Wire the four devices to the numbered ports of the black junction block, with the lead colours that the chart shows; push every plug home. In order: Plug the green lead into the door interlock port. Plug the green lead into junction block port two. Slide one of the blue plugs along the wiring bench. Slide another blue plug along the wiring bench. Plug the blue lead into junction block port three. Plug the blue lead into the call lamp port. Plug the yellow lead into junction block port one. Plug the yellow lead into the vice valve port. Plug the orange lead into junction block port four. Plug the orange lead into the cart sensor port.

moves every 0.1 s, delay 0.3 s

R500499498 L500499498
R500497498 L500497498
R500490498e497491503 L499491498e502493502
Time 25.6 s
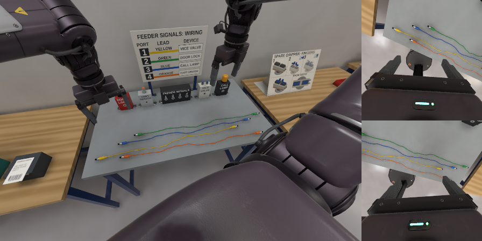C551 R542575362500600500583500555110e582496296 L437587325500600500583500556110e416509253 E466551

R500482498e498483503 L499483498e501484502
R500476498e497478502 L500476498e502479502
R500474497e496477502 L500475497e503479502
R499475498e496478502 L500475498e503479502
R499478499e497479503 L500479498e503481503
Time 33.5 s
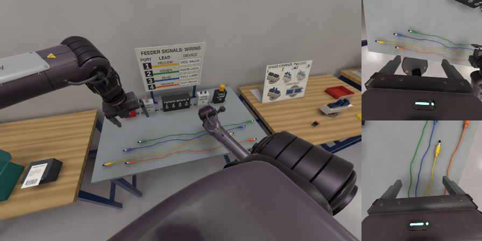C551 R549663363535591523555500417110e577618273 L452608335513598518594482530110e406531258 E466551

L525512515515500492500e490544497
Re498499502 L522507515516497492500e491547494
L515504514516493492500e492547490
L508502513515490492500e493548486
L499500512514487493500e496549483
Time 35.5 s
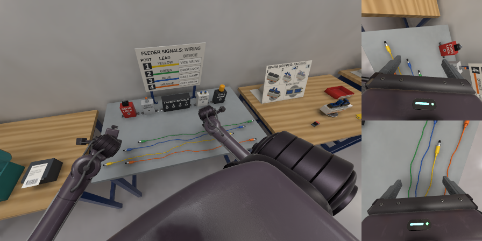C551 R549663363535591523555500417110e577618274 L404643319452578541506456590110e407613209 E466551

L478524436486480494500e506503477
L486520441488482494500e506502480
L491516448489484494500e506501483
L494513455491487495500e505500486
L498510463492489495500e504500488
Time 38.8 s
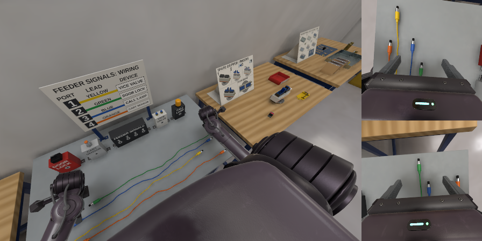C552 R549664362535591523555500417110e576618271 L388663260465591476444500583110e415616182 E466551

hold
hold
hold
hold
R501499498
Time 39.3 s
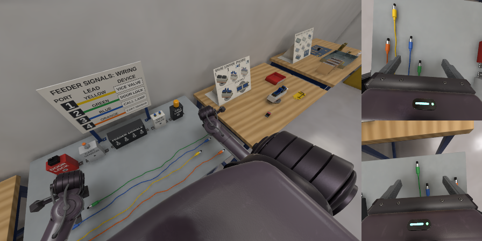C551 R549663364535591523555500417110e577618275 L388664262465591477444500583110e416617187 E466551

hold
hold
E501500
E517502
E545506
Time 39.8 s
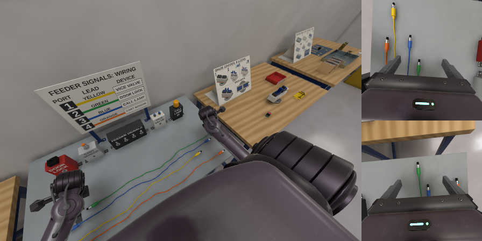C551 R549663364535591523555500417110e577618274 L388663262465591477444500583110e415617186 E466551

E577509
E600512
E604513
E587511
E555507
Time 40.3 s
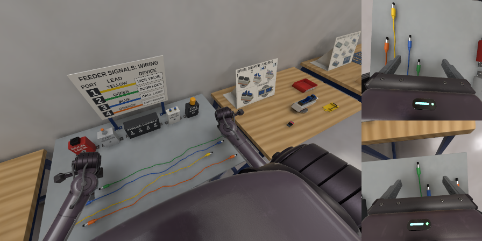C553 R584663345540591513530500405110e586617252 L401663291460591487469500595110e407616210 E482553

hold
hold
hold
hold
hold
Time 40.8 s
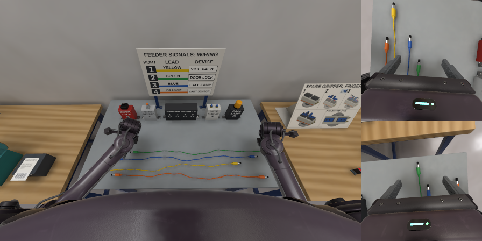C555 R615662314542591500500500400110e589617225 L425662319458591500499500600110e405615240 E500555

hold
R502503500500500500460 L505503498500500500460
R505507502500500500460 L512507497500500500460
R508511505500500500460 L520511497500500500460
R510515506500500500460 L526515496
R509513504500500500460 L523513496500500500460
R506508503500500500460 L515508497501501500460
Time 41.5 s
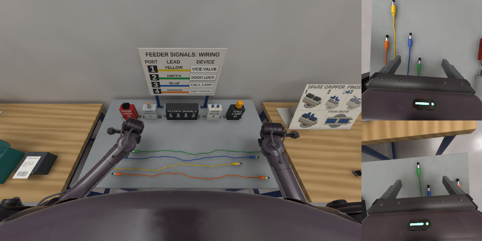C555 R617664315542591500500500400097e588617226 L429664318458591500500500600106e407616242 E500555

R502503501501500500469 L506503498501501500460
L501501498
hold
hold
hold
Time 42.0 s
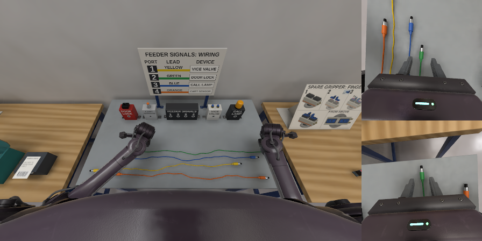C555 R620670317542591500500500400030e586618228 L437669317457590501501500600035e408616244 E500555

hold
hold
R503506498 L496506499500499499500
R506513498499500499500 L493513499
R508518499 L491518499
R509519500 L490520499
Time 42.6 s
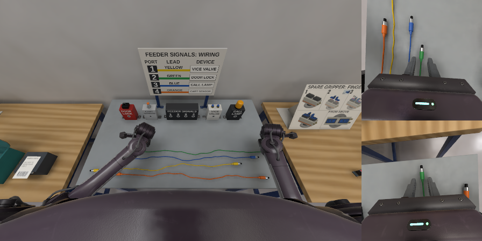C555 R621672317542591500500500400030e585619228 L436672317458591500500500600030e409617244 E500555

R507515499 L492516499
R504509499 L495509499500500500500
L497503499
hold
L499500499
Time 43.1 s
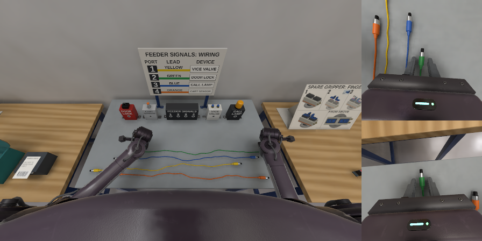C555 R625680317543590499500499400030e584619230 L433679317458591500500500600030e410618241 E500555

hold
R500499499500500500470 L500500499500500500470
hold
hold
hold
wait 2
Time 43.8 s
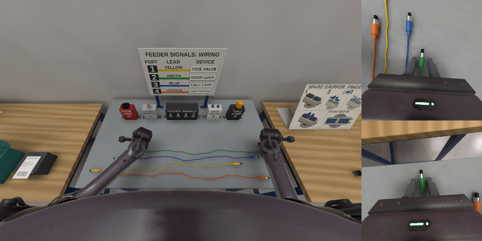C555 R625680317543590499500499400018e584619230 L432680317458591500500500600022e410618241 E500555

R499498499501499500500 L499498499
R499490500501498500500 L499492500500501500500
R499479502500497500500 L499485502500502500500
R495468508501492500500 L499474505500505500500
R490463514502488500500 L499467509500508500500
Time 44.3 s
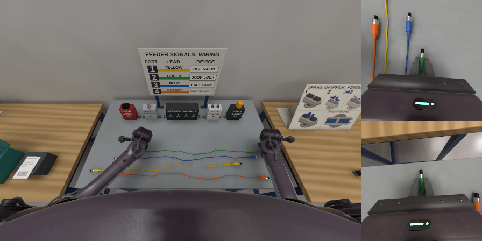C555 R625678317542591501501500400013e583619229 L432678317458591500500500600013e410618241 E500555

R484472518502485500500 L498470513500511500500
R479484522502483500500 L496479517500514500500
R474493523502482500500 L496489519500515500500
R470496523502482501500 L496495519500515500500
R466497522502482501500 L496497518501515500500
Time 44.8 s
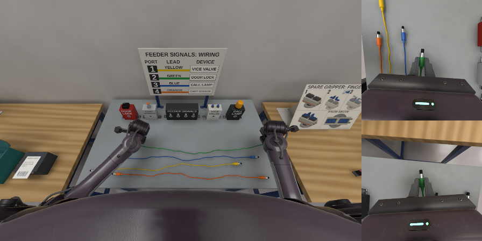C555 R618664326541590513525503403013e583620230 L432664324459591507518500598013e407616243 E500555

R461497519502482501500 L496498517501515500500
R457497517503482501500 L495498515500515500500
R452498516502483502500 L494498515500515500500
R448499515502483502500 L494498514501515500500
R447499513502484502500 L494499514501515500500
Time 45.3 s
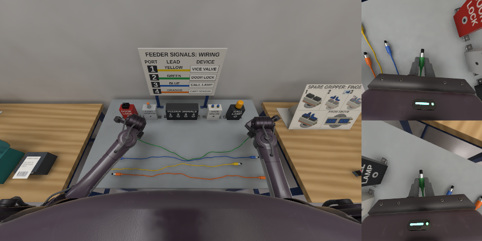C555 R596662339531590531559507420013e578622231 L429662335463591520548501588013e410617243 E500555

R447500510501485501500 L493499512500515500500
R447500509501486501500 L492499511500515500500
R446500507501487502500 L492499510500515500500
R445500505501488502500 L492500509500515500500
R446500504501488502500 L491500509500515500500
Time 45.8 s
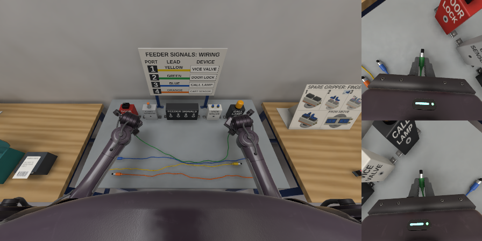C555 R569662345520590539578510438013e575623235 L426662342470591529570500572013e415620240 E500555

R447500504501488502500 L490500508501515500500
R446500503501489502500 L489500506501514500500
R446500502501490501500 L489501505500514500500
R446501501501490501500 L489501504500515500500
R446501501500490502500 L488501504500515500500
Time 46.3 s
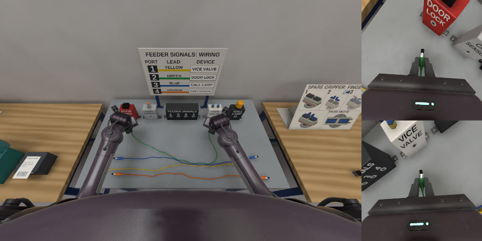C555 R539663348507590544590513458013e572623242 L420663347479591537587500549013e423623237 E500555

R446501501500490502500e483499520 L488502504500515500500
R446501502501489502500 L489504506500515500500
R448503505501488502500 L492507510500515500500
R452506510500487502500 L495509515501514500500e496497520
R469511519500486502500 L498511520501512500500
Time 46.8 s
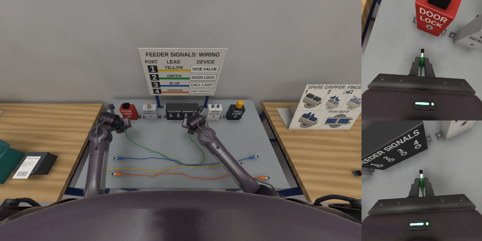C555 R509664349497589545596515476013e565622253 L414665350491591541598500522013e432624240 E500555

R486514526500486502500 L500511523500510500500
R497510522500490502500 L502506519500506500500
R502504515 L502500511
R503500507 L502498503
hold
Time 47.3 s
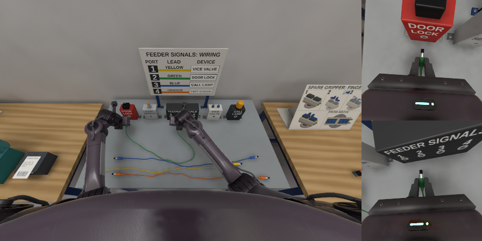C556 R494670360483589542598518500013e553620260 L413671361500591542600499501013e429622250 E500555

hold
hold
hold
L501499500500501500500
R503499499
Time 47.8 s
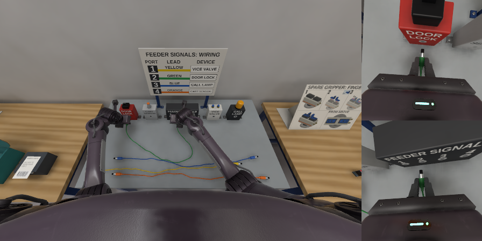C556 R494670362483589542598519500013e552620262 L413670362500591542600500501013e429622252 E500555

R504500499
hold
hold
R501499499
hold
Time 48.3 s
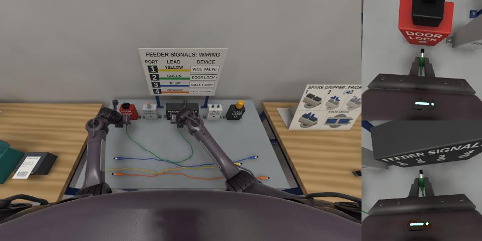C556 R495670362483589542598519500013e552620261 L413671362501591542600499500013e429622252 E500555

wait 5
R501499502 L500498501500500501500
R502500505 L500498504
R502500506 L500498505
R502499506 L500499504
R502499505 L501499503
R501499503 L501498503
R500498502 L501498503
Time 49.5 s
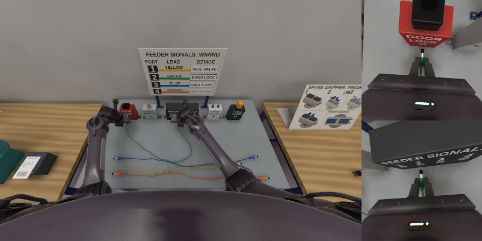C556 R495671364483589542598519500013e551619263 L412670364500591542600500500013e428621254 E500555

R501499503 L501498503
R501499503 L501499503
R501499504 L501499504
R501499505 L501498504
R501499506 L501498506
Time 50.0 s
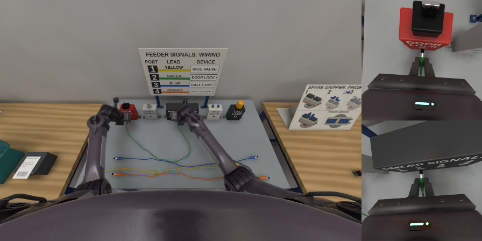C556 R495671367483589542598519500013e550618265 L412670367500591542600500500013e427620256 E500555

R501499508 L501498509
R501499510 L501498510
R500499511 L501499511
R500499512 L501499512
hold
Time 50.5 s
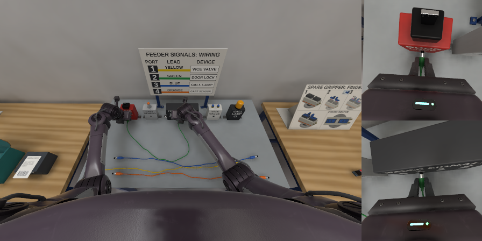C555 R495671370483590541598518500013e548617269 L412670370500591541600500500013e427619261 E500555

hold
R500499504 L501498504
R500499501502500501500 L501498501
R501499499 L501498499
R501499497 L501498497502500500500
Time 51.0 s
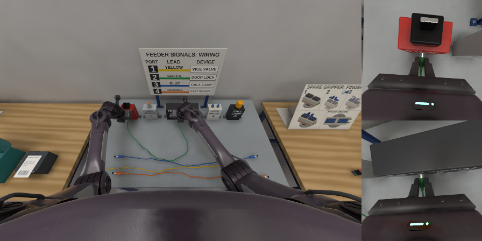C555 R495671372484590541598518500013e548616271 L412671372500591540600500500013e426619263 E500555

hold
hold
R501499499 L501498500
R501499501 L501498501
hold
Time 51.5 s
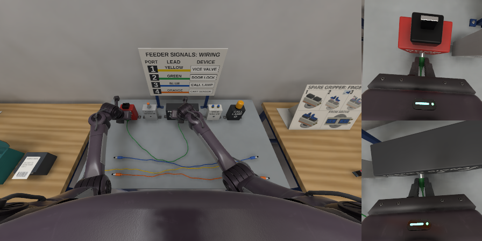C556 R495671369483589542598519500013e549617267 L412670369500591542600500500013e427619258 E500555

hold
hold
R501499500501500500517 L501498500501500500517
hold
R501499500500500500500
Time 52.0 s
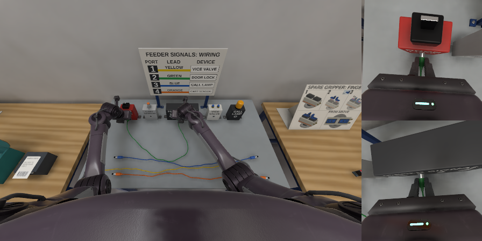C556 R495671370483589542598519500013e549617268 L412670370500591542600500500013e427619259 E500555

hold
hold
hold
R501495496 L501495496500499500500
R501489493500502500500 L501487491500497500500
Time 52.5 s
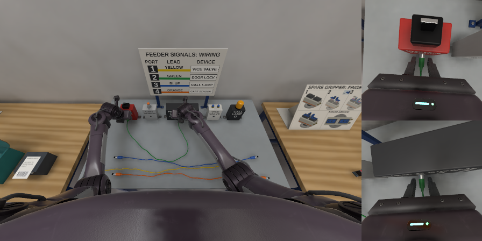C556 R495671370483589542598518500030e549617267 L412670370500590543600500500030e427619258 E500555

R507483486500506499500 L501480484500493500500
R515477478500510499500 L501477476500488500500
R525480474500513498500 L501481473500484500500
R535490474500515498500 L501492474500482500500
R542500475499516498500 L501500477500482501500
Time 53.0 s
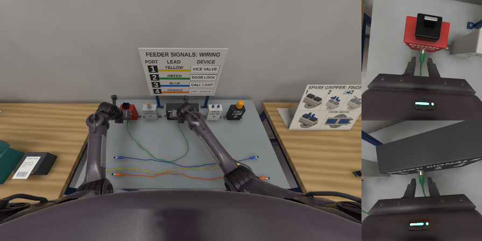C556 R499662363489589544598517489030e552619262 L412662362494590542599500514030e430622252 E500555

R544504477499516498500 L501503478500483501500
R545504478499515498500 L501504478500483500500
R545504477499515498500 L502504477500483500500
R545504476499516498500 L502503476500482500500
R544504476499516498500 L502503476500482500500
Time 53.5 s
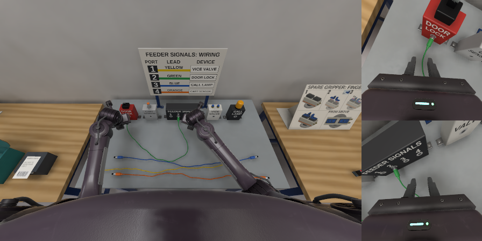C556 R520662351504590544592514464030e568622252 L412662351481590539590500544030e425623240 E500555

R544503476499516498500 L502503477500483500500
R544503476499516498500 L501504477500483500500
R543504476498515498500 L501504477500483500500
R543504476498515498500 L502503476500482500500
R544504476498516498500 L502503476500482500500
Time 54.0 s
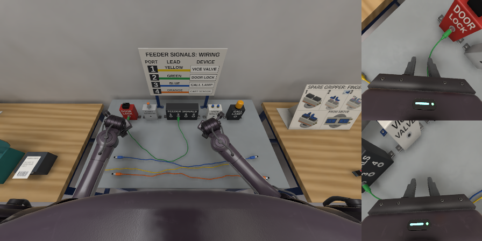C555 R546665337521590538575510435030e583620242 L413665337468590529568500574030e416620232 E500555

R544504475498516498500 L501503476500483500500
R543504475498515498500 L501504477500483500500
R543504475498515498500 L502504477500483500500
R542503476498516499500 L502503476500482500500
R542503475498516499500 L502503476499482500500
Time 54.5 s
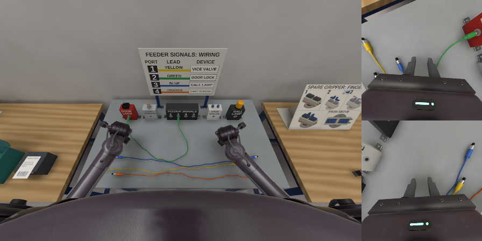C555 R571667324533591526553505415030e592616231 L414667324461590517539500592030e407616230 E500555

R541504475498515499500 L502504476499483500500
R540504477498514499500 L502503477500484500500
R533503480498513499500 L502503480500486500500
R523502485499509499500 L502502486500490500500
R514500492500505499500 L501501492500494500500
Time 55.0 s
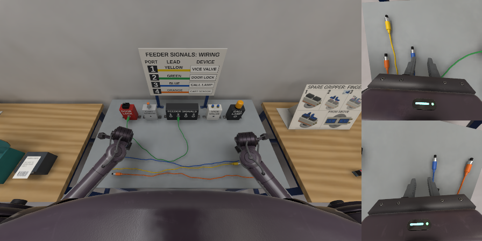C555 R593669312540591512527501404030e592614219 L415669312457590504508500600030e402613229 E500555

R505500496 L500500496
hold
hold
hold
hold
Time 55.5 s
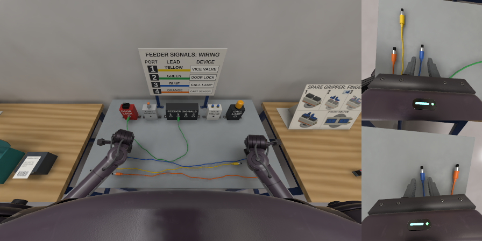C555 R598670308541591509520501402030e591614217 L416670309457590500500500600030e401613229 E500555

hold
R499499499
R498499499
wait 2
R503506500 L496506499
R506513500499501500500 L492513499500500499500
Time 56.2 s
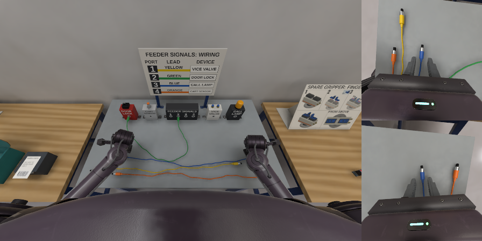C555 R598670308541591509520501402030e592613217 L416669309457590500500500600030e401613229 E500555

R507518500 L490519499
R508520500 L490521498
R506515499 L493515499
R504508499 L496508499
L498504499
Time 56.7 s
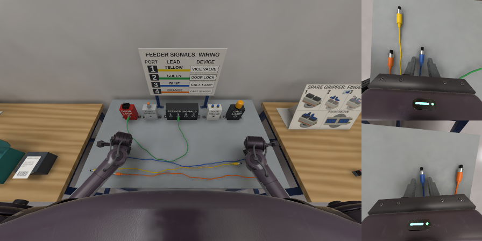C555 R601678309541591508519499402030e587616217 L411678309458591500500500600030e405615226 E500555

hold
hold
R500500499
R500500499500500500470 L500499499500500500470
hold
hold
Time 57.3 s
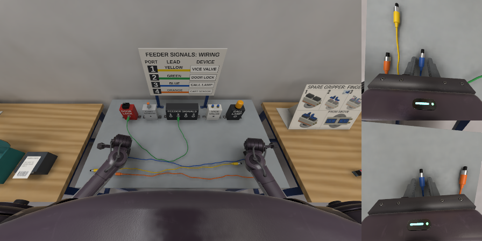C555 R602679309541591508520500402030e586617217 L410680309458591500500500600030e406615226 E500555

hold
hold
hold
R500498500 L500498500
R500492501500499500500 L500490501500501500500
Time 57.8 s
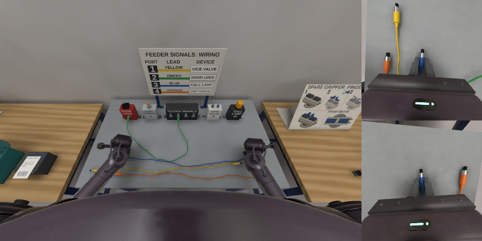C555 R602680309541591508520500402013e586617217 L411680309458591500500500600014e406615226 E500555

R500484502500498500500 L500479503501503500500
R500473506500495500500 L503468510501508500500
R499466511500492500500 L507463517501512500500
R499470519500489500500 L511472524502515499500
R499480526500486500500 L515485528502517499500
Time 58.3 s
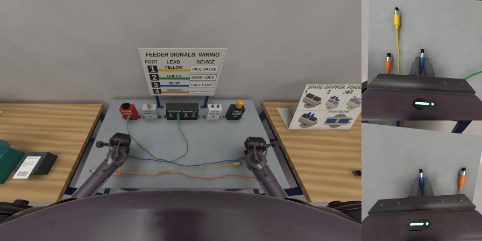C555 R602675310541591509522500402014e587616217 L411673310458591502504499600014e403614226 E500555

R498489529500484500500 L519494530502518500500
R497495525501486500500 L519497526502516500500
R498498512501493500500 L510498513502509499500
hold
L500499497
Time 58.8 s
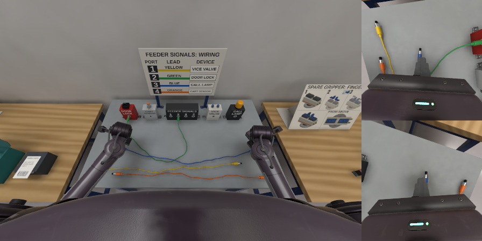C556 R601663324537591519547499412000e583619223 L420663326462591518536496593000e406616233 E500555

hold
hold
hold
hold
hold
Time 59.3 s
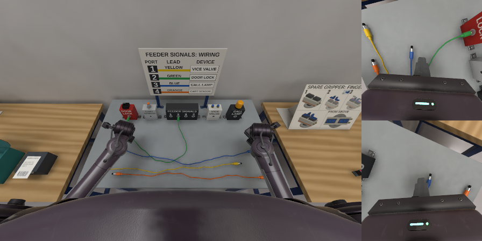C555 R601663325537591520549500413000e583619224 L420663327463591520538495592000e407616233 E500555

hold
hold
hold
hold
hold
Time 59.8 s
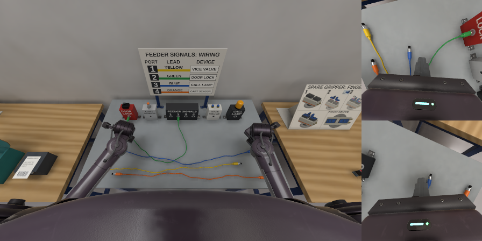C555 R601663325537591520549500413000e583619224 L420663327463591520538495592000e407616232 E500555

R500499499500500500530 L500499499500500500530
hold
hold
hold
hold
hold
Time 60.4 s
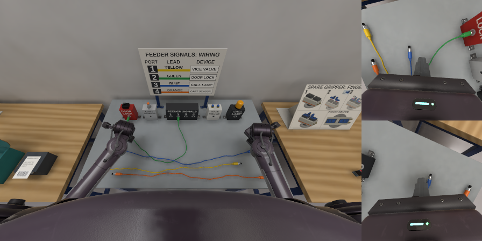C555 R601663325537591520549500413000e583619224 L420663327463591520538495592013e407616232 E500555

hold
hold
R499500498500501500500 L499501498
R499502496500503500500 L499502495500498500500
R498505492500506500500 L497505492499496501500
R496508489500510500500 L496508488498495501500
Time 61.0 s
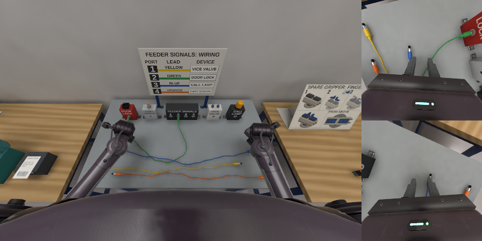C555 R600663325537591520548500412030e583619224 L420663327463591520538495592030e407616232 E500555

R494510488500513500500 L495510486498494501500
R494511487500513500500 L495511485498493501500
R495509489500511500500 L495509487498494501500
R497506492500507500500 L496506491498496500500
R498503495500504500500 L498503494499498500500
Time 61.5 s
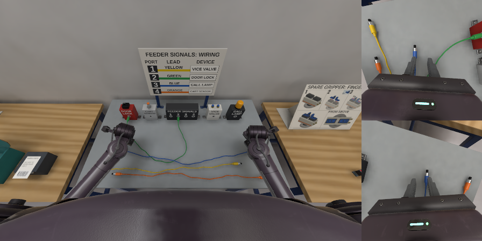C555 R598668319540591513530500405030e589617224 L418668321460591513529498596030e404615231 E500555

R499501497 L500501497
hold
hold
hold
R503506500 L497506500
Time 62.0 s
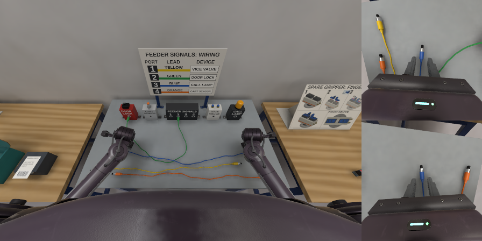C555 R597670317541591510523500403030e590616225 L417670318459591510525500597030e404615230 E500555

R506513500 L494513501
R508518500 L491518501
R509519501500501500500 L490519501
R507514501 L493515500500499500500
R504509500 L496509500
L498503500501500500500
